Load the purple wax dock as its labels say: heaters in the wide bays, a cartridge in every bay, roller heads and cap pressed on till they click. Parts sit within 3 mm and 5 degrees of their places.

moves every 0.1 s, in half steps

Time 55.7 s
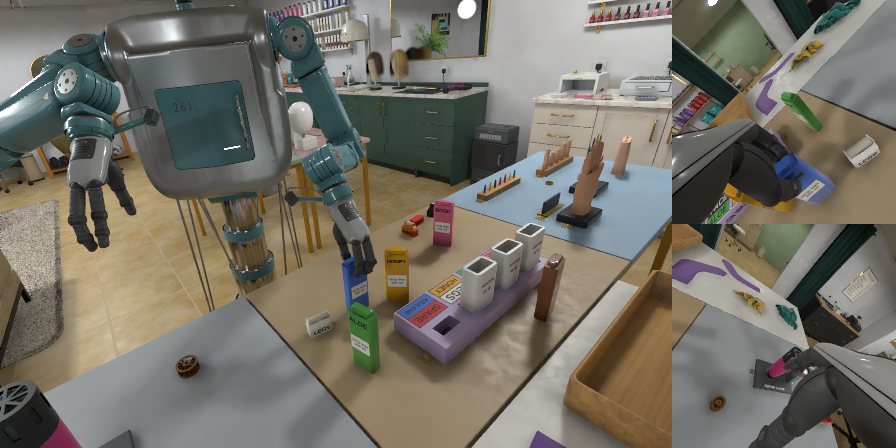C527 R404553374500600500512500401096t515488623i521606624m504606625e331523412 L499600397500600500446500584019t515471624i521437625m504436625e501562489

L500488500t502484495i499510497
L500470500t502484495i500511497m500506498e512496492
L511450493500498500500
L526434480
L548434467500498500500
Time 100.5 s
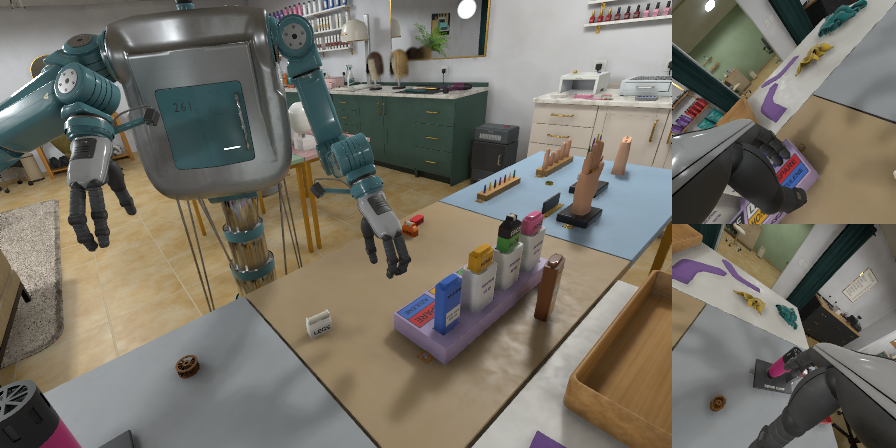C527 R404553374500600500512500401096t515488623i521606624m504606625e331523412 L510595388500600500450500586044t515483624i521424625m505424625e493564480

L403542486e493502499
L405542487500504503500e495500493
L406540488502506501500e493500486
L410538486e492498481
L426532489499504502500e491500482
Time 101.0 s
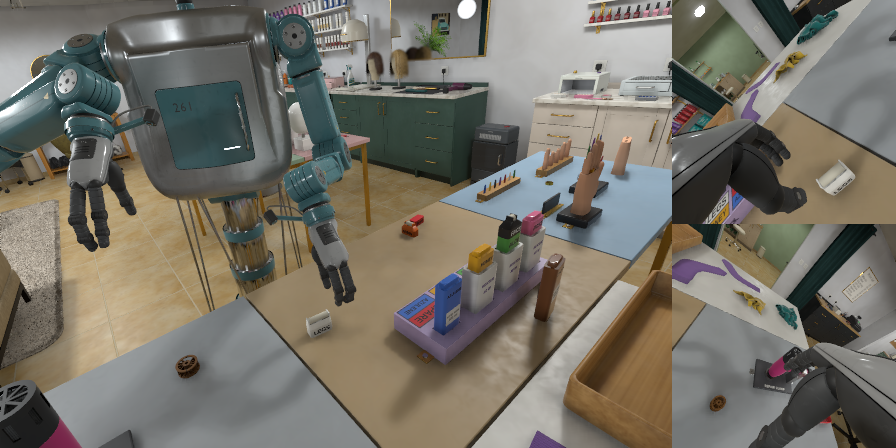C527 R404553374500600500512500401096t515488623i521606624m504606625e331523412 L485606385500600501453500588044t515483624i521424625m505424625e490564478

L447522493e493500486
L471512497e496500492
L491504498500500500500
hold
hold
hold
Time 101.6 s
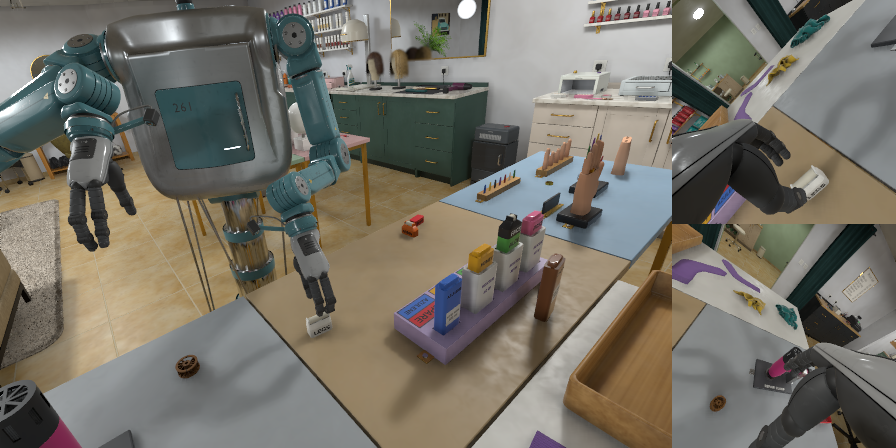C527 R404553374500600500512500401096t515488623i521606624m504606625e331523412 L478609384500600500454500589044t515483624i521424625m505424625e489564476

L500518500t500498500m499500501
L497536500t500491499i500504500m499502500e507498498
L497550500t500497500i500501500m500501500e514496493
L501554498500498500500t500495500i500503500m500502500e508496494
L500550500t501486497i499509499m500506499e498500496
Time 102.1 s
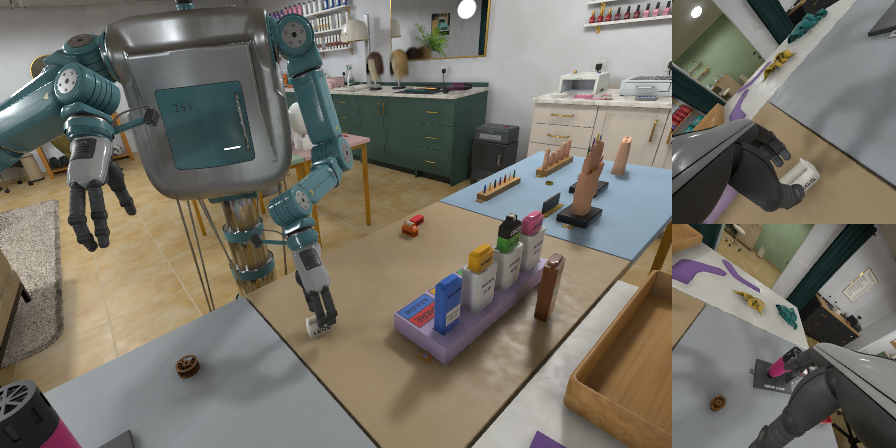C527 R404553374500600500512500401096t515488623i521606624m504606625e331523412 L478618384500600500454500589037t515478624i521426625m504425625e491563475

L497540500t500499500i500501500m500501500
L500522500t500505501m500500501
L500508500
hold
hold
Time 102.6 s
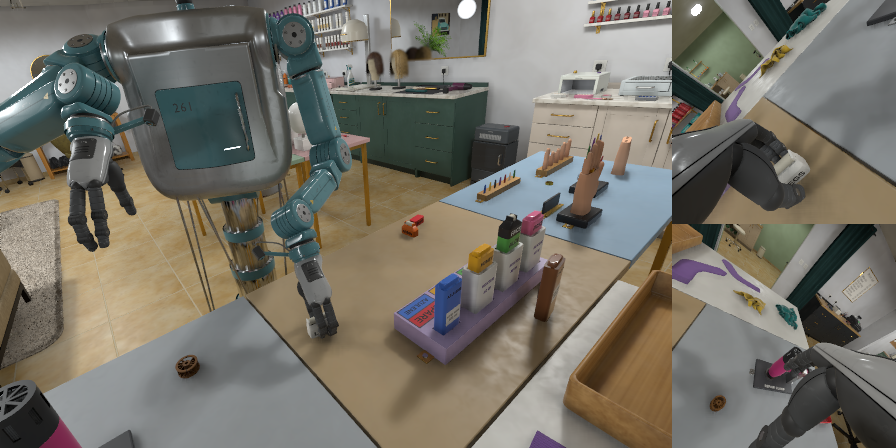C527 R404553374500600500512500401096t515488623i521606624m504606625e331523412 L478623384500600500453500588036t515479625i521427625m504427626e490563474

Lt500494500i500503501m500506500
hold
Lt500494499i500504500m500506499
Lt500495500i500507500m500506500
Lt500496500m500506500
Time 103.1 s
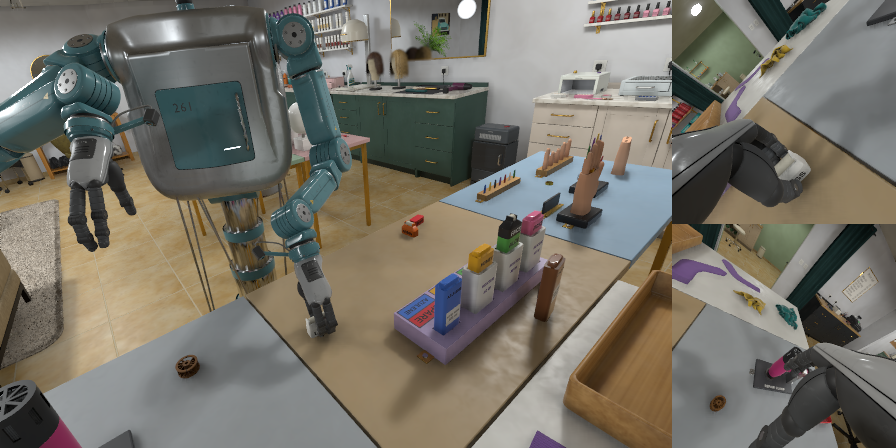C527 R404553374500600500512500401096t515488623i521606624m504606625e331523412 L478623384500600500453500588022t516471624i521433626m504435626e490563474

Li500506500m500505500
Lt500499499i500502499m500501499
Lt501487496i499508497m500504498
Lt502475491i499515494m500508496
Lt503469488i499519493m500511496
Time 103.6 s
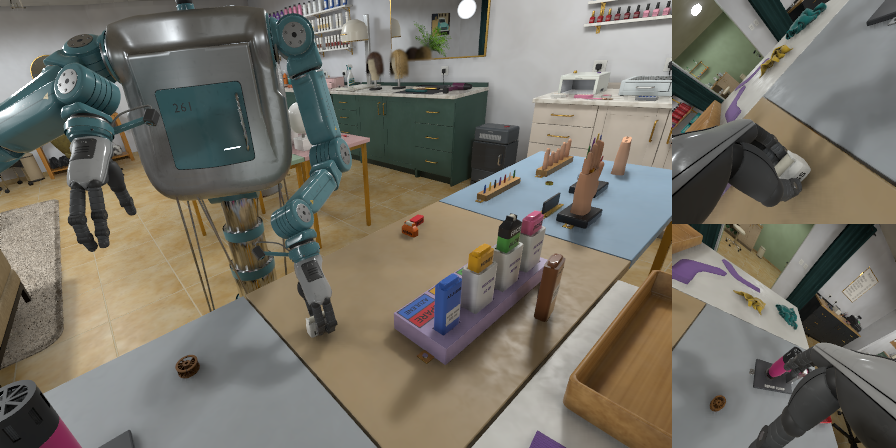C527 R404553374500600500512500401096t515488623i521606624m504606625e331523412 L478623384500600500453500588018t516470624i521436625m504437625e490563474

L503490500
L510470500i499519493
L528452500500498500500
L555440499m501510495
L578438499500496500500
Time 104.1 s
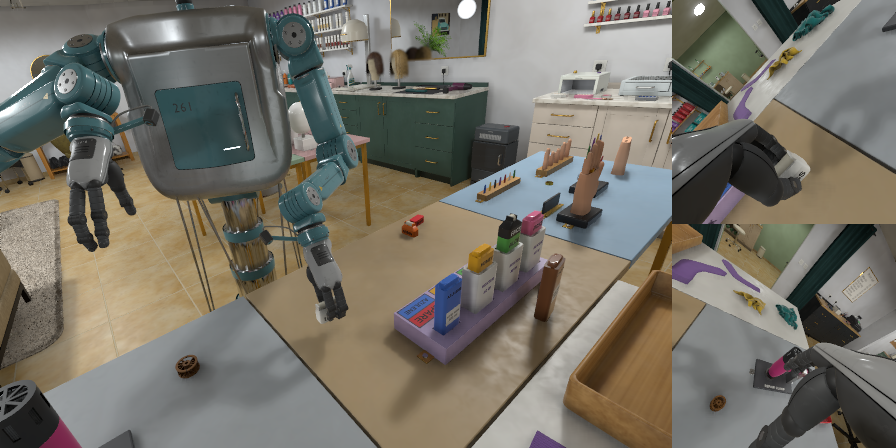C527 R404553374500600500512500401096t515488623i521606624m504606625e331523412 L486613384500600500452500588018t516470624i520436625m503437625e494562475

L591440499500496500500
L595444500500496500500
L595444500500494500500
L595444500500494500500e558472501
L595444500500494500500e558468501
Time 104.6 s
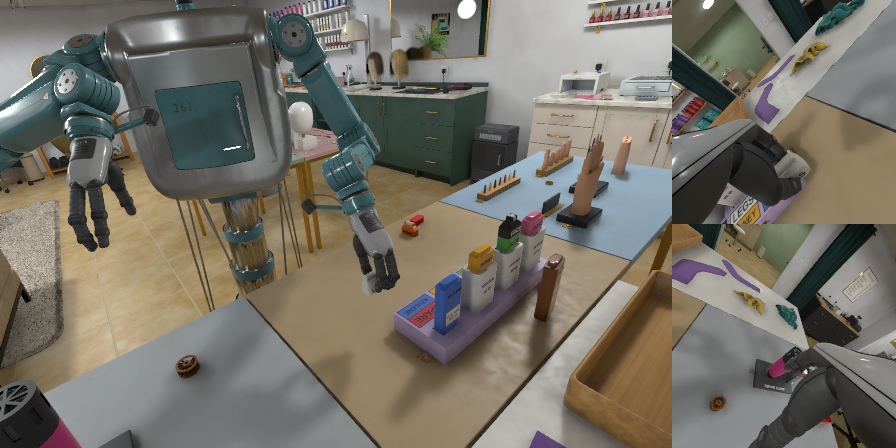C527 R404553374500600500512500401096t515488623i521606624m504606625e331523412 L510598384500600500448500586018t516470624i520436625m504437625e509557477

L595444500500494500500
L595446500500494500500
L594446499501494498500
L594446499501494498500
L595446500
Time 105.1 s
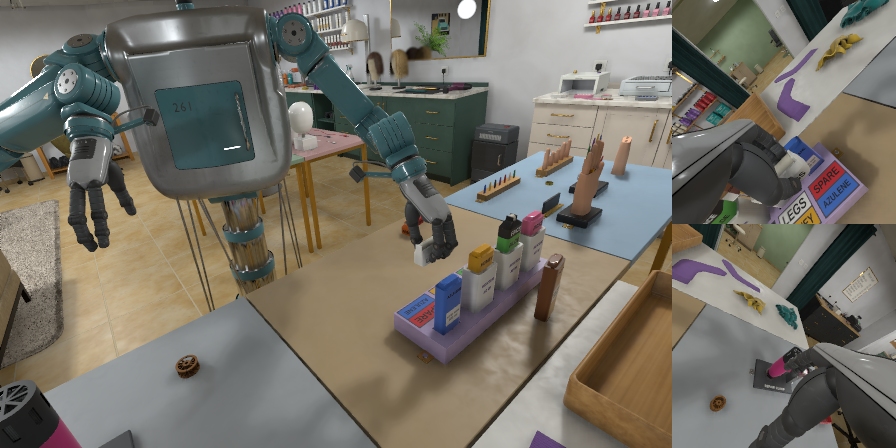C527 R404553374500600500512500401096t515488623i521606624m504606625e331523412 L535584384500600500444500583018t516470624i520436625m504437625e521549476

L597446502500496500500
L595452500500496500500t502471488m501510496
L594466499498496499500
L574492501498496499500
L543518501
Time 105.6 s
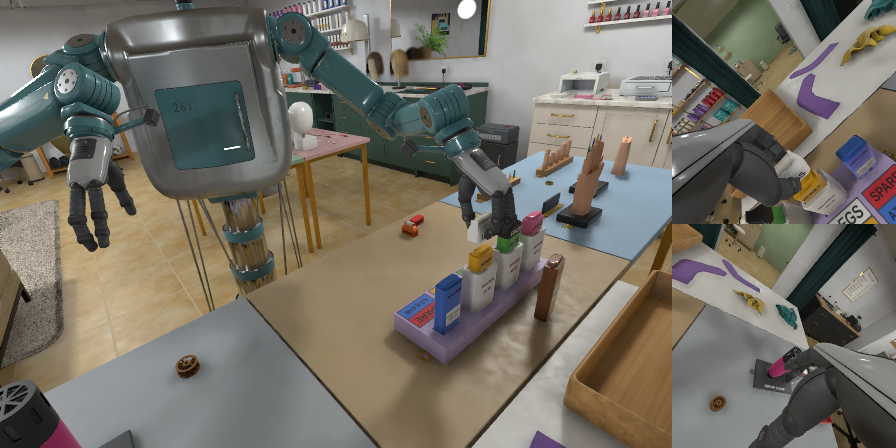C527 R404553374500600500512500401096t515488623i521606624m504606625e331523412 L557576384500600500441500581018t515469624i520436625m504437625e530540475

L516526500
L503518500
hold
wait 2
L497500500500502500500
L497500500501506498500
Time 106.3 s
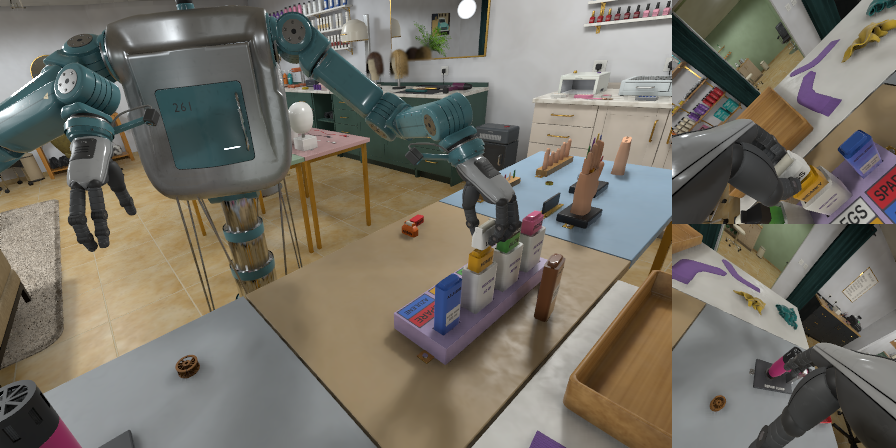C527 R404553374500600500512500401096t515488623i521606624m504606625e331523412 L558579384500600500442500581018t515469624i520436625m504437625e529541475

L499500502500508497500
L499502502500508497500
L499516502
L500530500
L500534500
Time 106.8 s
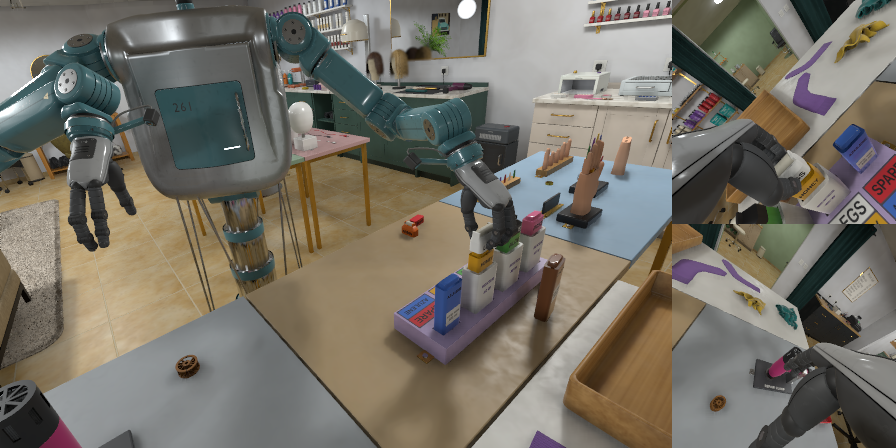C527 R404553374500600500512500401096t515488623i521606624m504606625e331523412 L558583384502600500446501584018t515469624i520436625m504437625e529541476

L500528500
L499534502
L499540502
L499544502
L497546503
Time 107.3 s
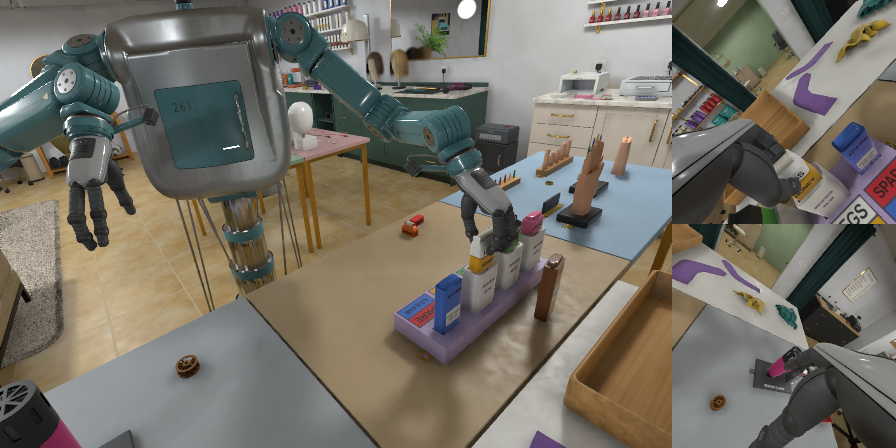C527 R403553374500600500512500401096t515488623i521606624m504606625e331523412 L558585384503600498446503584018t515470624i520437625m504437625e528542475

hold
L499528504
L499520504
L499510504
L500504503
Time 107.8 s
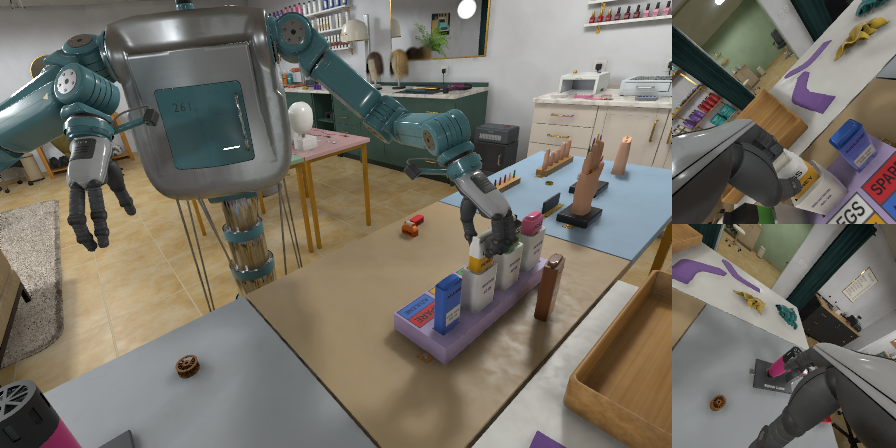C527 R404553374500600500512500401096t515488623i521606624m504606625e331523412 L558586384502600499446502584018t515470624i520437625m504438624e528542476

L499502502
L499500502
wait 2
Lt503477492i500514495m500508497
L500500500t501492498i500505499m500503499
L500496500t500501500i500499500m500499500
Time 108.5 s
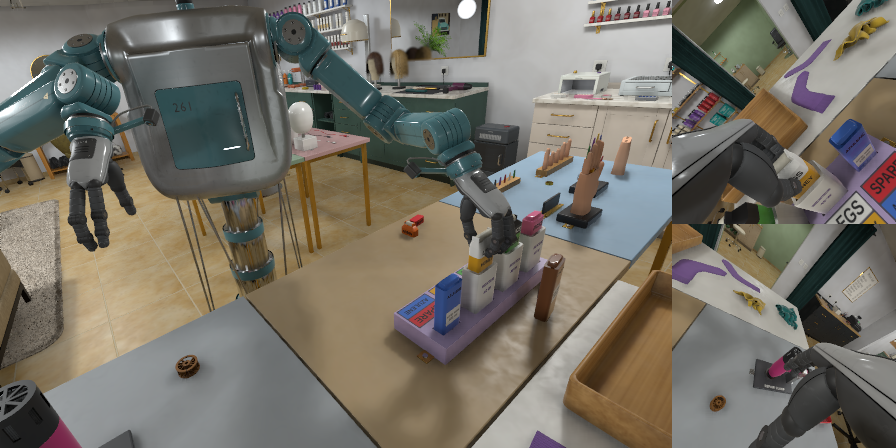C527 R404553374500600500512500401096t515488623i521606624m504606625e331523412 L558586384502600500446501584019t515471624i520437625m504437625e528542476

L500490500t500501500
L500472500t500501500i500498500m500498500
L500450500500502500500t500501500i500498500m500498500
L499426504500504500500t500506500i500494500m500494500
L499418517500508500500t500511500i501489500m500489500
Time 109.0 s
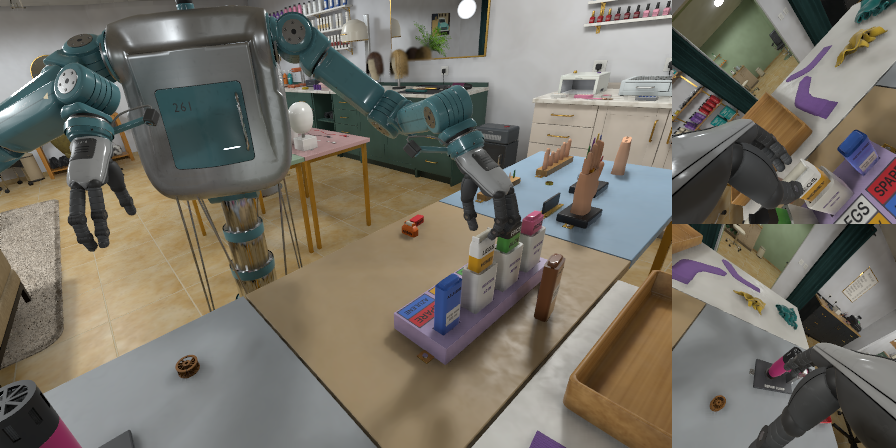C527 R404553374500600500512500401096t515488623i521606624m504606625e331523412 L558574385502600500447501585029t515476624i520431625m504432625e531540476

L492454551500518500500t500509500i501491500
L486502584500528500500
L484532598502536501500
L485538594500538503500
L487540585500538503500
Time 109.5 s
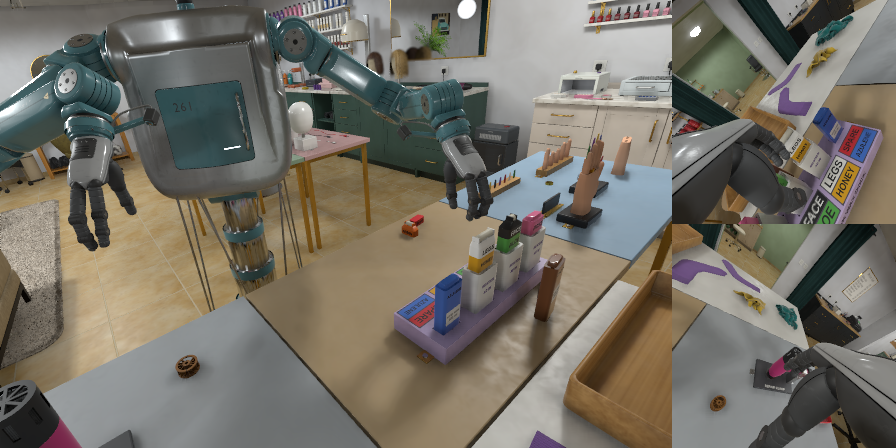C527 R404553374500600500512500401096t515488623i521606624m504606625e331523412 L554576406502600499473501596044t515483624i521424625m504424625e535536498

L487538580502538501500
L488536578502540501500
L488536575500540500500
L489536574500538500500
L489534574502538501500
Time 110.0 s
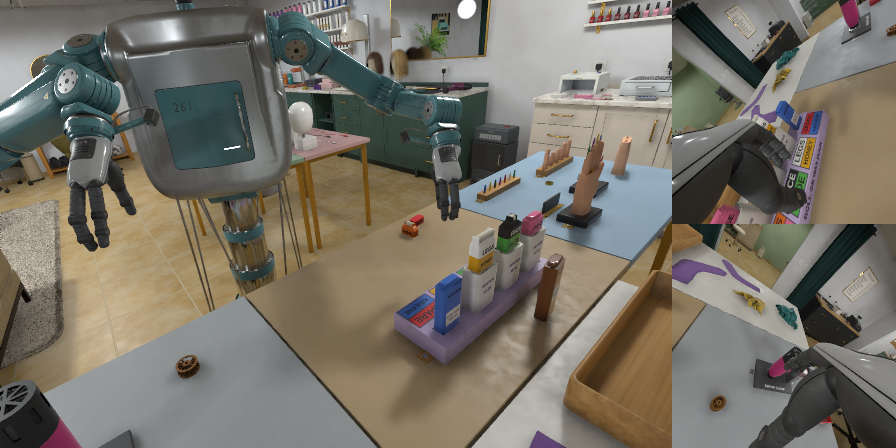C527 R404553374500600500512500401096t515488623i521606624m504606625e331523412 L551585426501600499507501600044t515483624i521424625m504424625e532533516

L489534574502538501500
L489532571502540501500
L487534572503540500500
L489534574501540498500
L488536575500538500500
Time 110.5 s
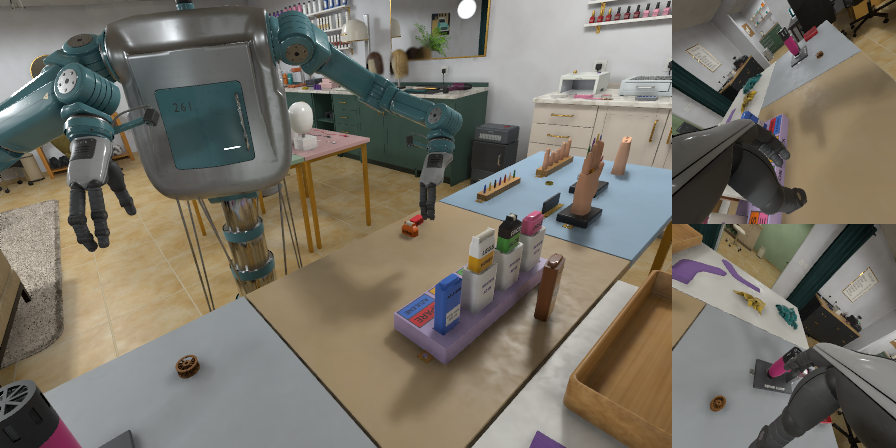C527 R404553374500600500512500401096t515488623i521606624m504606625e331523412 L548594445500600499541501591044t515483624i521424625m504424625e528531526

L488536578502538501500
L487538582503540500500
L487540585501540498500
L485542588500538500500
L485540588502534501500
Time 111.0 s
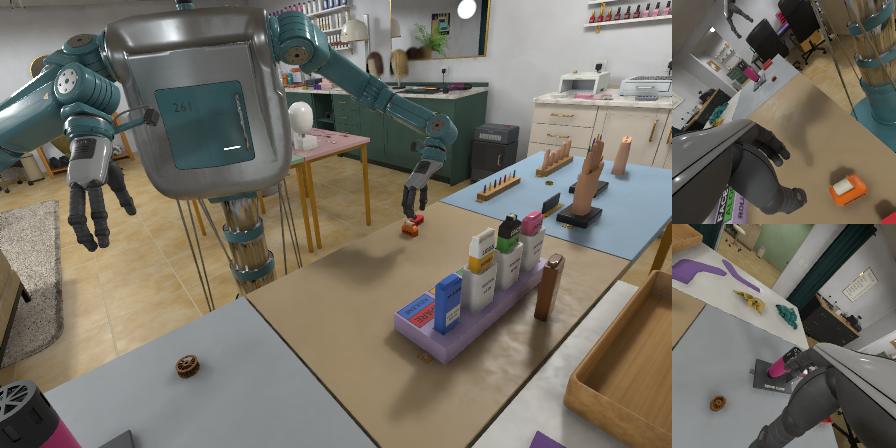C527 R404553374500600500512500401096t515488623i521606624m504606625e331523412 L544604467500600499570501572044t515483624i521424625m504424625e523531532

L488534575503528500500
L491526555501520498500
L496514530
hold
L500500500
hold
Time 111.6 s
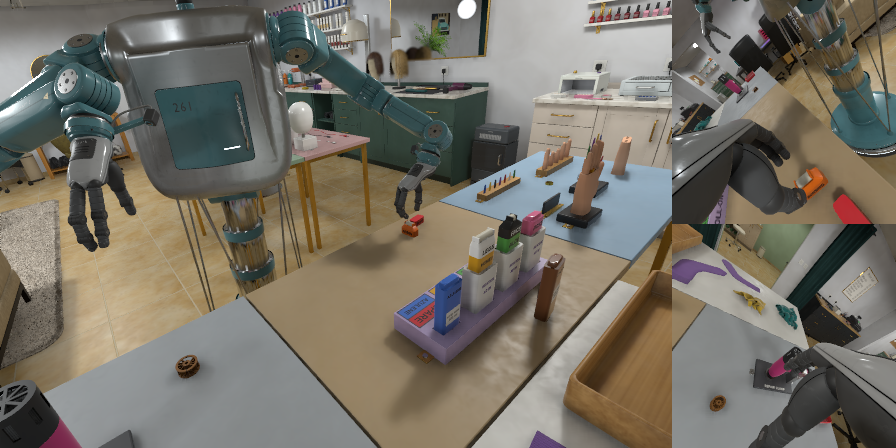C527 R404553374500600500512500401096t515488623i521606624m504606625e331523412 L543609477500600500577500563044t515483624i521424625m504424625e520531535

L500500500
L500510500t500499500
L500528500t501491499i500504500m500502500
L498544499t500497500i500501500
L498554499t500495499i500503500
L498554499t501485497i500510499m500506499
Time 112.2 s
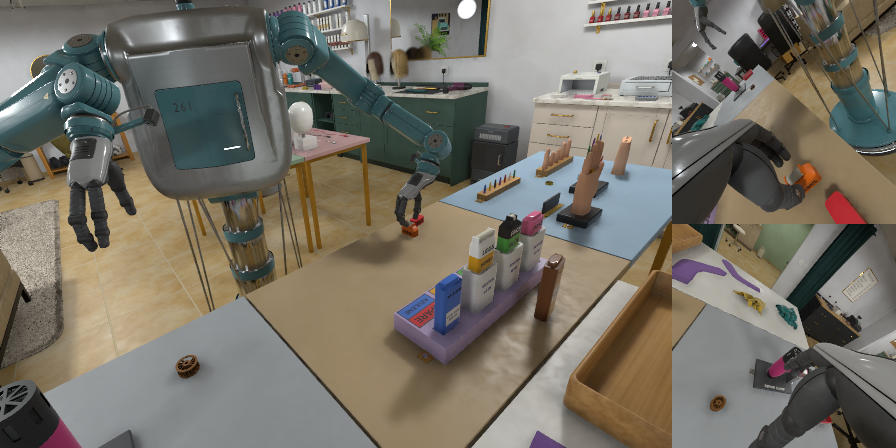C527 R404553374500600500512500401096t515488623i521606624m504606625e331523412 L543617477500600500577500563037t515478624i521426625m504426625e520535532

L500546500t500498500i500501500m500501500
L500532500t500505501
Lt499509502m500498501
hold
hold
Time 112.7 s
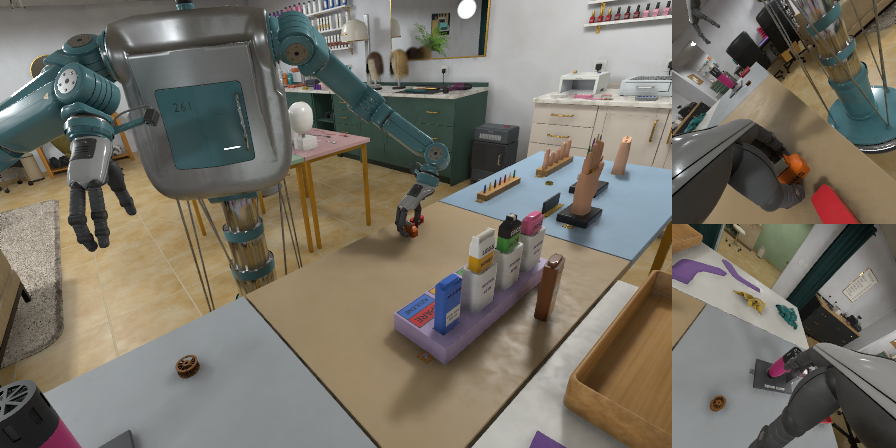C527 R404553374500600500512500401096t515488623i521606624m504606625e331523412 L543624477500600500577500563036t515479625i521427625m504427625e519538528

Lt500494500i500503501m500505500
L500500500
Lt500494500i500504500m500505500
Lt500495500i500506500m500505500
Lt500495500i500506500m500505500
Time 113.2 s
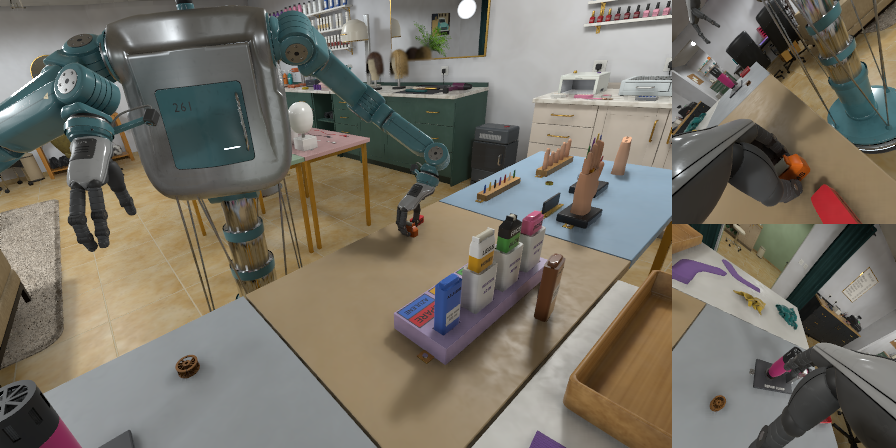C527 R404553374500600500512500401096t515488623i521606624m504606625e331523412 L543623477500600500577500563023t515471625i521433626m504434625e519538529

Lt500496500i500506500m500505500
Lt500499500i500502500m500501500
Lt501488496i500508497m500503498
Lt502476491i500515494m500507496
Lt503469486i499520492m500510495
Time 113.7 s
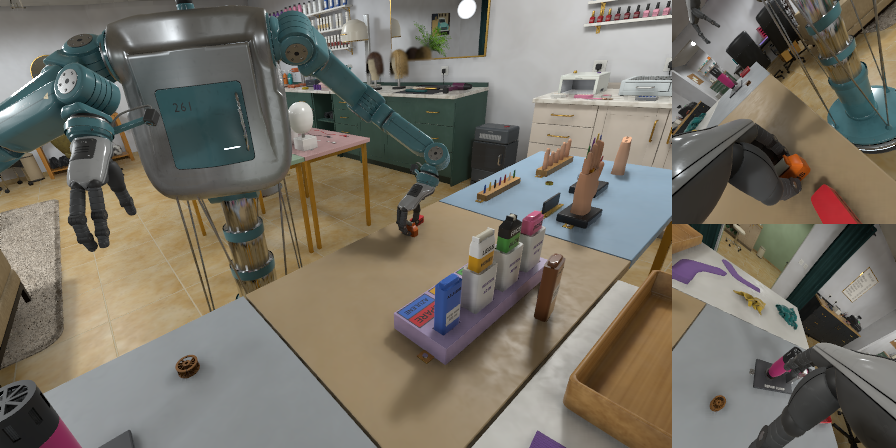C527 R404553374500600500512500401096t515488623i521606624m504606625e331523412 L543624477500600500577500563018t515469624i521436625m504436625e519538529

L503488497500498500500t503470488
L508468491500492500500m501510496e508482512
L520450475500482500500e513476513
L538440456500472500500
L550440442499464502500
